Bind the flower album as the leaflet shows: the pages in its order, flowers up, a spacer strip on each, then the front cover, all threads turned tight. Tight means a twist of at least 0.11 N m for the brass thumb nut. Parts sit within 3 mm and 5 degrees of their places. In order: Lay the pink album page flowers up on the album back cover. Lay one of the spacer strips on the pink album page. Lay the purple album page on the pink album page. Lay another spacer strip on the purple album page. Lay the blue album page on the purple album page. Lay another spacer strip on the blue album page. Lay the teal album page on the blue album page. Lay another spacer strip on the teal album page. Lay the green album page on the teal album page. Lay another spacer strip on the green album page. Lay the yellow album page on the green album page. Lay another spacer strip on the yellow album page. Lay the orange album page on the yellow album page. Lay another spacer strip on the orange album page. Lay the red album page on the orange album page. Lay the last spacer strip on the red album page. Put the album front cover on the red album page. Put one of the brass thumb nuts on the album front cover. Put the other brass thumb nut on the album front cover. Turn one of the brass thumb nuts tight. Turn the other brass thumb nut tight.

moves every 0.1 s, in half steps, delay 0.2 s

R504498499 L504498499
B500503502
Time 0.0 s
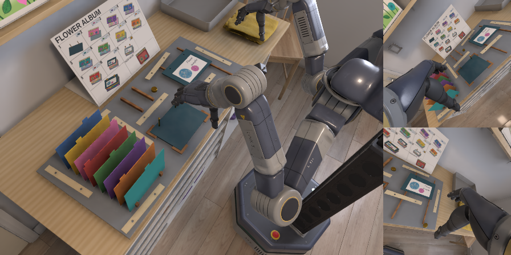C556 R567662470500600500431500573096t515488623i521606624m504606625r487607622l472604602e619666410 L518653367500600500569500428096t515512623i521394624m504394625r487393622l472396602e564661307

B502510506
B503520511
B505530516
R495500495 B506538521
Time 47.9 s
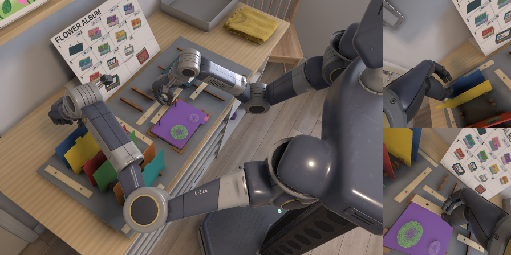C556 R493707416514598490417517553006t515535624i523554624m507558625r490543557l478542552e575691413 L426685376500600500585500447016t515469624i523438625m506438625r490460566l479461560e491650297

R506510499501506509500 L500534504
R506508499 L501532502
R504506502 L503526501e503508501
R503504501 L503514501
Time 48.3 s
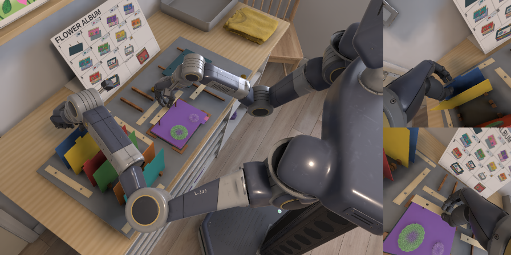C556 R493709415508599490418512556006t515535624i523554624m507558625r490543557l478542552e579694411 L425693376500600500584500447016t515469624i523438625m506438625r490460566l479461560e492654298

R503504501 Lt500497500i501504500m500504500
Lt500496500i501505500
R504500500 Li500505500m500504500
R504500500 L504498500t500497500i500505500m500504500
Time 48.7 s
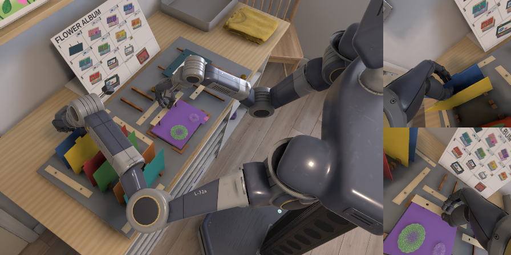C556 R493710416508599490418512557006t515535624i523554624m507558625r490543557l478542552e579695411 L425696376500600500585500447014t515468624i523439625m506439625r490460566l479461560e492655298

R504502500 Lt500497500i500505500m500504500
Lt500497500i500506500m500505500
R503502501 Lt500496500m500505500
R501504502 Lt500496500i499502499
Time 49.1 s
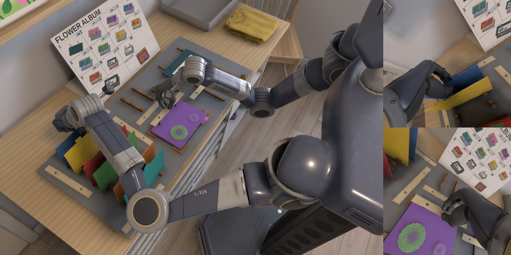C556 R494711415508599490418512557006t515535624i523554624m507558625r490543557l478542552e580695411 L425696376500600500585500447004t515464624i524446626m506444625r490460566l479461560e492655298

R501504502 Lt501487495i498508497m499505497r500499499l500499499
Lt503473487i496514493m499511493r500500497l501500498
R503500501 Lt505463479i494520490m498516489r500500497l501500497
Lt505465480r500500497l501500497
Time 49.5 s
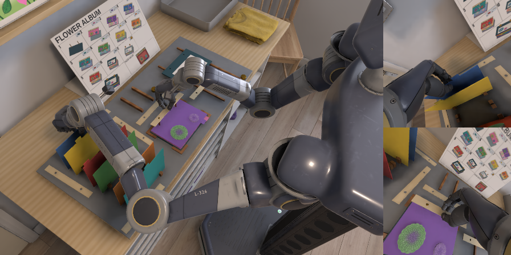C556 R494712415508599490418512557006t515535624i523554624m507558625r490543557l478542552e580696411 L425696376500600500585500447000t515462624i524448626m506448625r490460565l479461559e492655298

Lt505464480i493520490m497516490r500500497
Lr500500497l501500498
Lr500500497l500500498
hold
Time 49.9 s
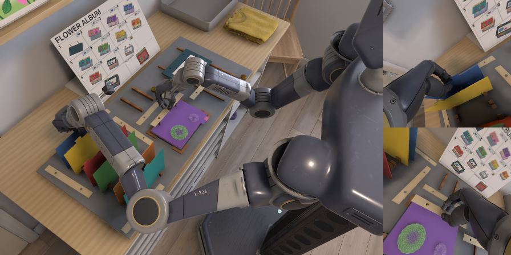C556 R494712415508599490418512557006t515535624i523554624m507558625r490543557l478542552e580696411 L425696376500600500585500447000t515460623i524449625m507449624r490460561l479461556e492655298

Lr500499498l500500498
R503504501501500502500
R504516500505502504500
R504526500507502507500 Lr500499498l500499499
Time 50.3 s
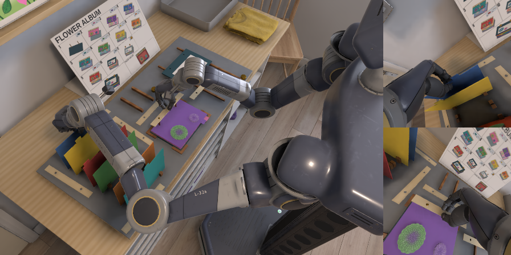C556 R494712416508599490418512557006t515535624i523554624m507558625r490543557l478542552e580696411 L425696376500600500585500447000t515460624i525449626m507449624r490460558l479461553e492655298

R503530498508500509500
R503530498506500510500
R504526500506500510500 Lr499499499l500499499
R504518500506500506500t501503499i500501501m500498499r499500501l501499501
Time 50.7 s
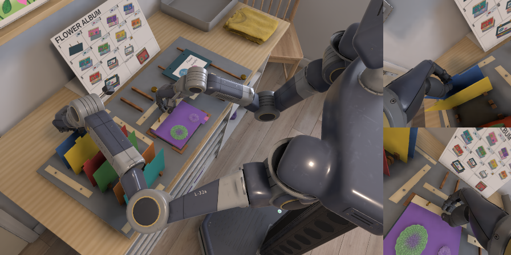C556 R494718415502600495418505558006t515535624i523554624m507558625r490543557l478542552e585698410 L425696376500600500585500447000t515460624i525449626m507449624r490459556l478460552e492655298

R503508501t500498500i500507501m500503500r500499504
Rt500492500i500513501m500509500r500499504l500499504
R503500501t500490501i500513501m500511501r500498507l501498504
Rm500508500r500499505l501497504
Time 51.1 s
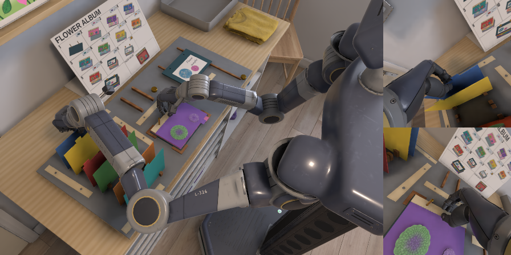C556 R494721415499600498418500558010t515534624i523558625m507559625r490542560l479541553e589701409 L425696376500600500585500447000t515460624i525449626m507449624r490458556l478459551e492655298

Rr500499503l500499503
Rr500500502
Rr500500501
Rl500501501
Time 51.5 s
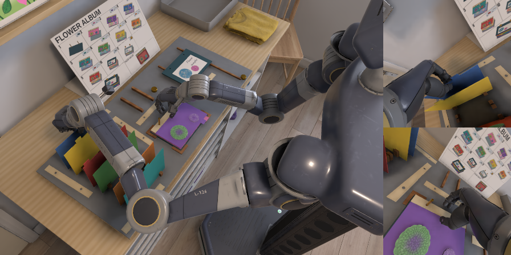C556 R494722415499600498418500558029t515524625i524569626m507569625r490540566l479538559e589701409 L425696376500600500585500447000t515460624i525449626m507449624r490458556l478459551e492655298

hold
L503488501
L503474501
L509454511
L520438525
R503490501 L533436545500500500500
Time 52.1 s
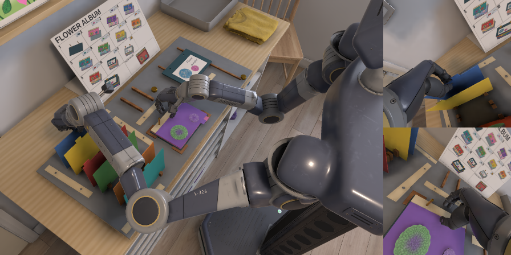C556 R494722415499600498418500558030t515524625i524569626m507569625r490540566l478539560e589701409 L425694376500600500585500447000t515460624i525449626m507449624r490458556l478459551e492654298

R503474501 L545446568e490468544
R504452502 L555460584e491470557
R505428504 L558468589e495476564
R520426521 L561476589e499478567
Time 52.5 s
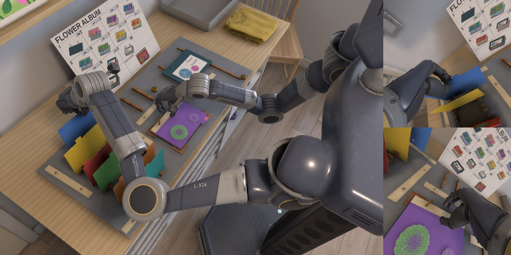C556 R494719415499600498418500558030t515524625i524569626m507569625r490540566l478539560e588700409 L431682386500600500585500447000t515460624i525450625m507449624r490458556l478459551e490648304

R544444548500498500500 L561484589e504482571
R564466568 L569490580503500505500e506492555
R571484576502498499500 L582496564508500514500
R572492578502496499500 L585500534514500522500
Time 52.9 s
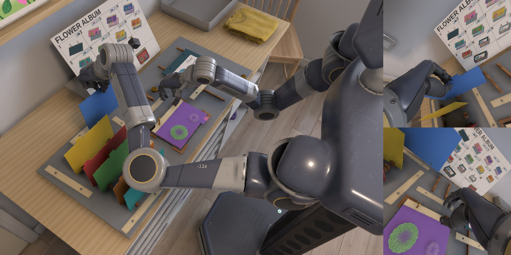C556 R498705421498600498418500557030t515524625i524569626m507569625r490540566l478539560e585699411 L443677406500600500585500447000t515460624i525450625m507449624r490458556l478459551e489643318

R572500578 L581504501517500527500
R569508577502498499500 L574506479519500531500
R568520575502498499500 L572508476520500532500e504536457
R563532571501498497500 L573512478519500531500e506534468
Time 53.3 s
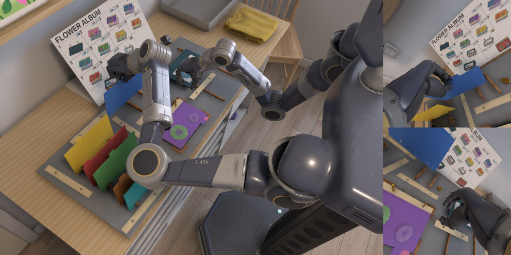C556 R514703438499600499417500556030t515524625i524569626m507569625r490540566l478539560e595702413 L460677415484598509583518448000t515460624i525450625m507449624r490458556l478459551e490647318

R556542564501498497500 L573514478519502531500e511540476
R545542550502498499500 L571518477520502532500t506464479i493520490m498516491r500499500l500499500e514544482
R532532532 L569520478520500532500e516544492
R517518515 L567522479519500531500e518544498
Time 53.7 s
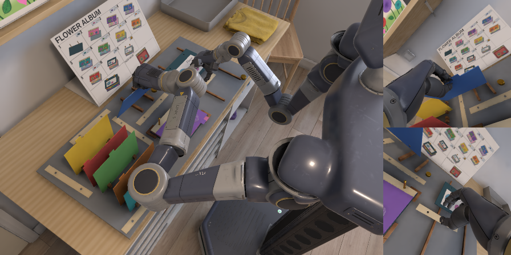C556 R527710454500600499416501554030t515524625i524569626m507569625r490540566l478539560e604705412 L476679410461589524575546452000t515460624i525450625m507449624r490458556l478459551e492656310

R506506506 L567524482519500531500e519542507
R503502501 L564528481520500532500e520540513
L564530481520500532500e522538520
L562532482520500532500
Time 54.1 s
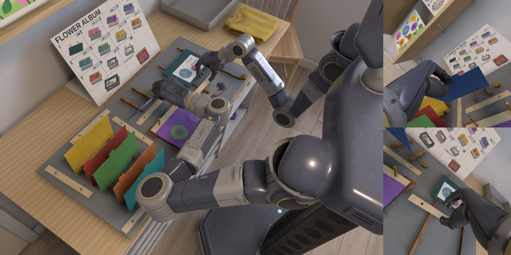C556 R532715459500600500415500553030t515524625i524569626m507569625r490540566l478539560e607706410 L490683406442573537561569461000t515459623i524450626m506448625r490457556l478458551e496665309

L560534486520500532500e535550518
L556536488520500532500e549566507
L555538487520500532500e557570497
L551536487520500532500e557564497
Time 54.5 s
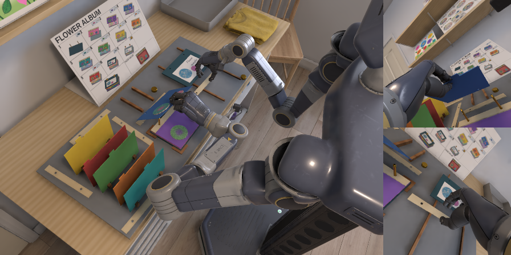C556 R532715459500600500416500554030t515524625i524569626m507569625r490540566l478539560e607706410 L503690403427550547542587473000t515459623i524450626m506448625r490457556l478458551e502675313

L547534489518500529500e554554499
L540530492515500524500t507465480i493521489m499518489e548540501
L527520495511500517500e536528501
L517512497506500510500e521516499
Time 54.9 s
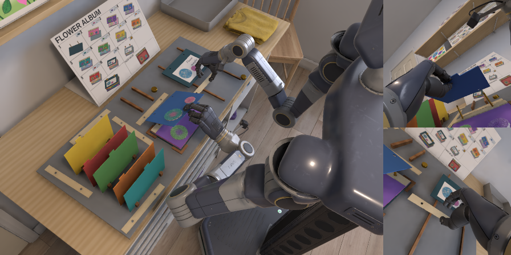C556 R532715459500600500416500554030t515524625i524569626m507569625r490540566l478539560e607706410 L514697401418524552520597487000t515459623i524450626m506448625r490457556l478458551e514689313

hold
hold
hold
hold
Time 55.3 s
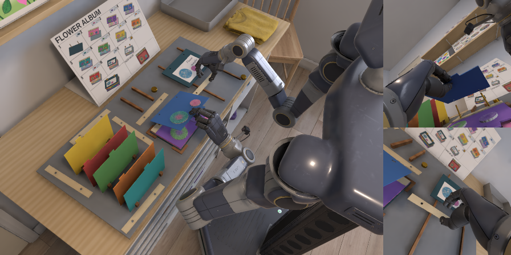C556 R532715459500600500416500554030t515524625i524569626m507569625r490540566l478539560e607706410 L518700400416514553512599493000t515459623i524450626m506448625r490457556l478458551e519693313

hold
R500498496 L500498496
hold
hold
hold
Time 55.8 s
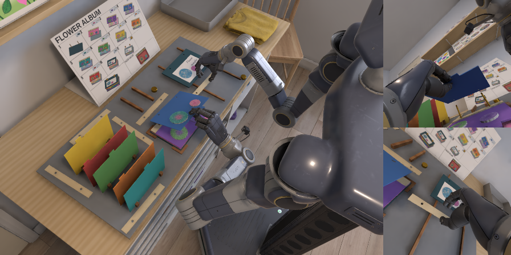C556 R532715459500600500416500554030t515524625i524569626m507569625r490540566l478539560e607706410 L518700400416514553512599492000t515459623i524450626m506448625r490457556l478458551e519693313

R506512501 L502504499502500503500e510506496
R508526505 L502510499506500506500e518514496
R508534505 L503514498509500506500e524516497
R505536504500498500500 L505516497510500508500e526516500
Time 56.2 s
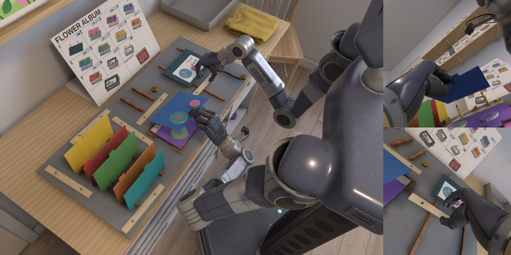C556 R532717459500600500416501554030t515524625i524569626m507569625r490540566l478539560e608706409 L518701400416512553510599493000t515459623i524450626m506448625r490457556l478458551e520693312

R503534501 L503516498510498508500e527516502
R502526499 L503516498509498506500e529518501
R502514499 L504516500509500506500e529516501
Rt500506499i500494499m500496500 L503516498509500506500e528514504
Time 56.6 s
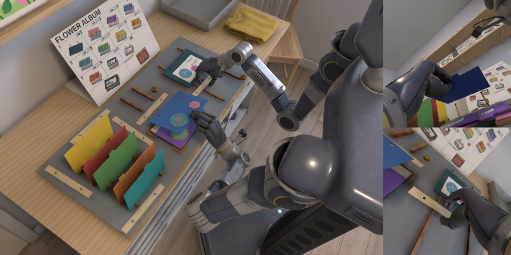C556 R533724460500600499415501553030t515524625i524569626m507569625r490540566l478539560e611707406 L518704400415504553505600501000t515459623i524450626m506448625r490457556l478458551e525697312

Rt500506500i500494500 L503516498509500506500e526512505
R502502499t500506500i500494500m500495500 L502514499508500505500e524512504
Rt500506500i500495500m500495500 L502510499504500502500e519510500
Rt500508499i500494500m500495500 L502506499e516506495
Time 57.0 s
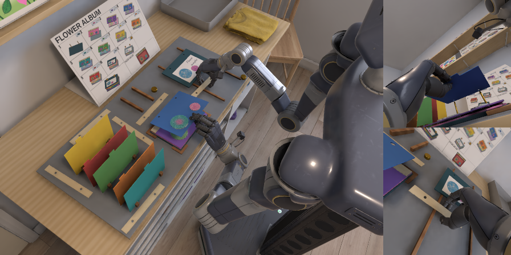C556 R533725460500600499415501553024t515526625i524564626m507566625r490540566l478539560e612707406 L519708400415496553500600507000t515459623i524450626m506448625r490457556l478458551e532700313

Rt500509499i500498500m500495500 L500504500e515506493
Rt500504499m500495500 L500504500e513506494
Rt500506499i500497499m500499500 L499502498e512506493
Rt501511497i499494498m499498498r500500499l500500499 Le512504493
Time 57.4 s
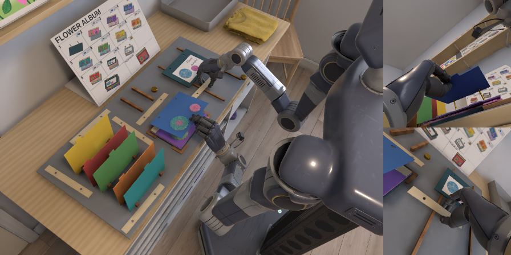C556 R533725460500600499415501553019t515526626i524561626m507560626r490540566l478539560e611707406 L519709400415495553499600508000t515459623i524450626m506448625r490457556l478458551e536702312

Rt501513497i499494498m499498498r500500497l501500497 L501500497
Le512506493
Rr500500497l501500497 L503500498
Rr500500497 L503500498e515506493
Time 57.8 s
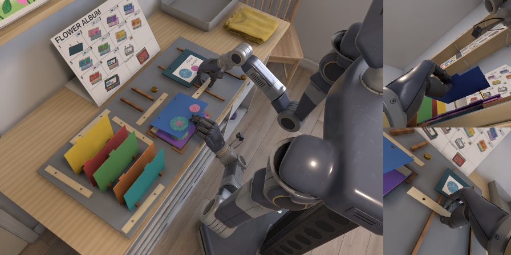C556 R533725460501600499415501553018t515526625i524560625m506560625r490540564l479539558e611706406 L519709400415495553499600508000t515459623i524450626m506448625r490457556l478458551e538703310

Rr500500497l500500498 L504500500
hold
Rr500501497l500501498 L504500502
L502500503
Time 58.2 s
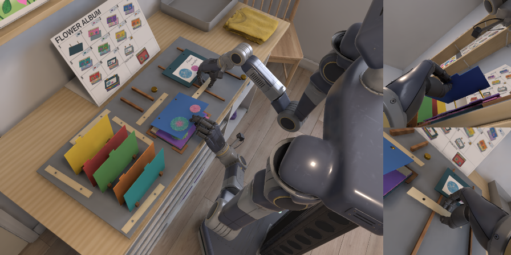C556 R533725460501600499415501553018t515526625i524559625m506560625r490540561l479540555e611707406 L519710399415495553499600508000t515459623i524450626m506448625r490457556l478458551e541704309

L500500500
Rr499501499l500501499 L497502499
L499504498
L501504497
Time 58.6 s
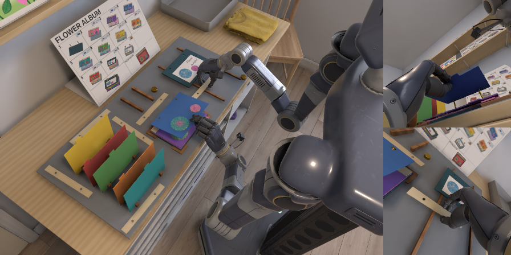C556 R533725460501600499415501553018t515526625i524560625m506560625r490541558l479541553e611707406 L519710400415495553499600508000t515459623i524450626m506448625r490457556l478458551e541704309

hold
Li493522488m499518488
hold
hold
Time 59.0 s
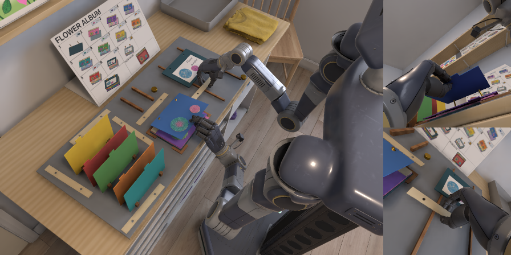C556 R533725460501600499415501553018t515526625i524559625m506560625r490542558l478541552e611707406 L519711400415495553499600508000t515459623i524450626m506448625r490457556l478458551e541704310

hold
hold
hold
hold
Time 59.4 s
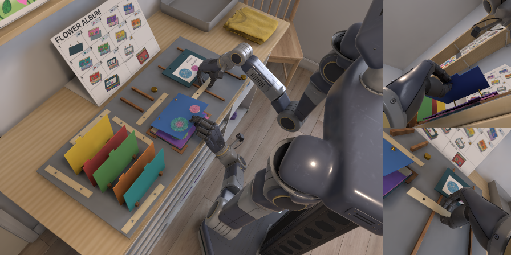C556 R533725460501600499415501553018t515526625i524559625m506560625r490542558l478541552e611707406 L519711400415495553499600508000t515459623i524450626m506448625r490457556l478458551e541704310

hold
hold
hold
hold
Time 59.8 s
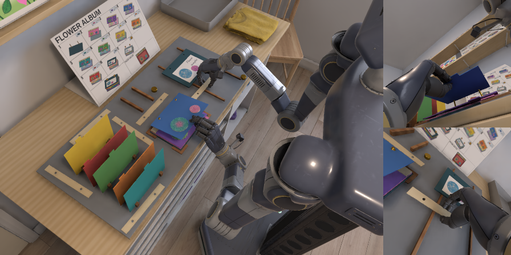C556 R533725460501600499415501553018t515526625i524559625m506560625r490542558l478541552e611707406 L519711400415495553499600508000t515459623i524450626m506448625r490457556l478458551e541704310

hold
Lt507466481
Rt500513497r500501499
hold
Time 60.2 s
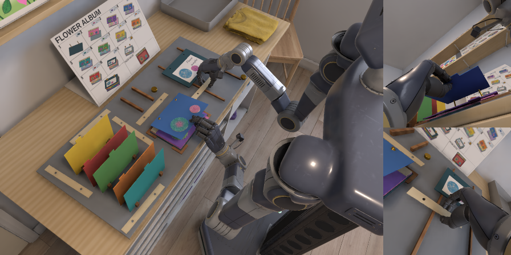C556 R533725460501600499415501553018t515526625i524559625m506560625r490542558l478541552e611707406 L519711400415495553499600508000t515459623i524450625m506448625r490457556l478458551e541704310

hold
hold
hold
hold
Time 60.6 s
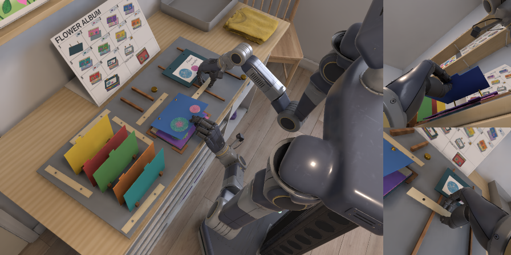C556 R533725460501600499415501553018t515527625i524559625m506560625r490542557l478541552e611707406 L519711400415495553499600508000t515460623i524450625m506448625r490457556l478458551e541704310

hold
hold
hold
hold
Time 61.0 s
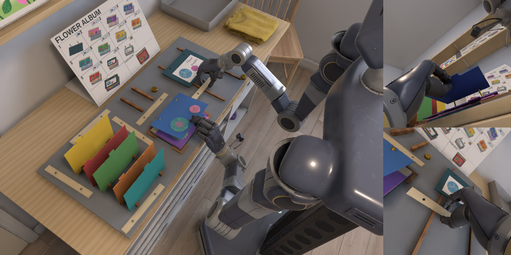C556 R533725459501600499415501553018t515527625i524559625m506560625r490542557l478541552e611707406 L519711400415495553499600508000t515460623i524450625m506448625r490457556l478458551e541704310

hold
hold
hold
hold
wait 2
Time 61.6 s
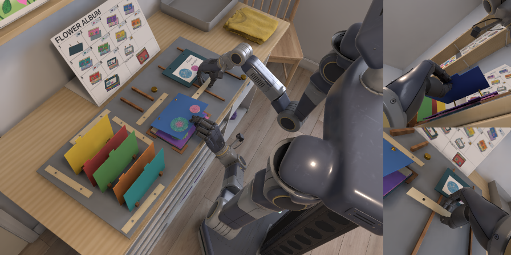C556 R533725459501600499415501553018t515527625i524559625m506560625r490542557l478541552e611707406 L519711400415495553499600508000t515460623i524450625m506448625r490457556l478458551e541704310

hold
hold
hold
hold
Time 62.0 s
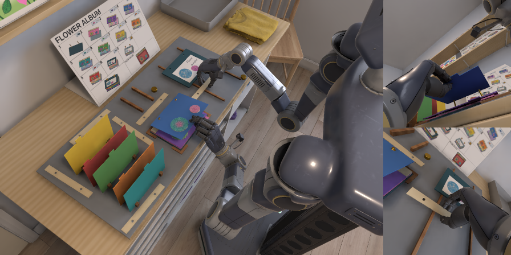C556 R533725459501600499415501553018t515527625i524559625m506560625r490542557l478541552e611707406 L519711400415495553499600508000t515460623i524450625m506448625r490457556l478458551e541704310

hold
hold
hold
hold
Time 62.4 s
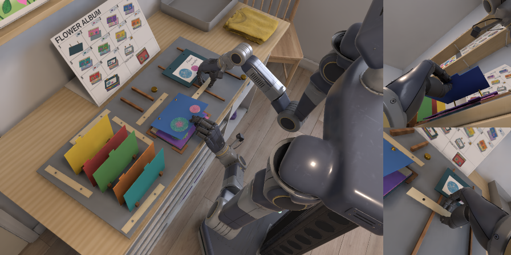C556 R533725459501600499415501553018t515527625i524559625m506560625r490542557l478541552e611707406 L519711400415495553499600508000t515460623i524450625m506448625r490457556l478458551e541704310

hold
hold
hold
hold
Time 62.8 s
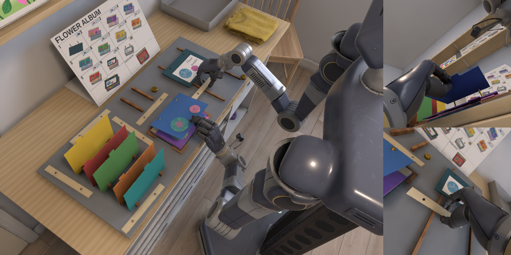C556 R533725459501600499415501553018t515527625i524559625m506560625r490542557l478541552e611707406 L519711400415495553499600508000t515460623i524450625m506448625r490457556l478458551e541704310

hold
hold
hold
hold
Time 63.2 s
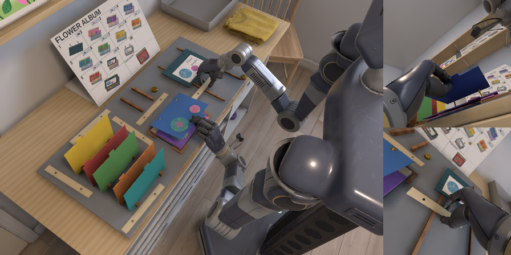C556 R533725459501600499415501553018t515527625i524559625m506560625r490542557l478541552e611707406 L519711400415495553499600508000t515460623i524450625m506448625r490457556l478458551e541704310

hold
hold
hold
hold
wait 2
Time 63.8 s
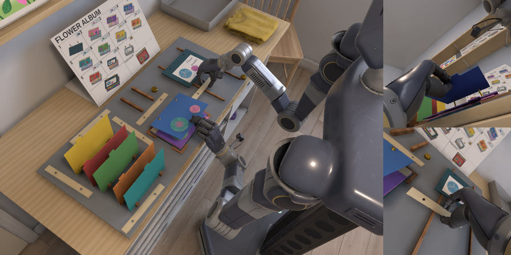C556 R533725459501600499415501553018t515527625i524559625m506560625r490542557l478541552e611707406 L519711400415495553499600508000t515460623i524450625m506448625r490457556l478458551e541704310

hold
hold
L502504499t503480491i496513494m500511494
L503508498t500498500i500501500m500501500
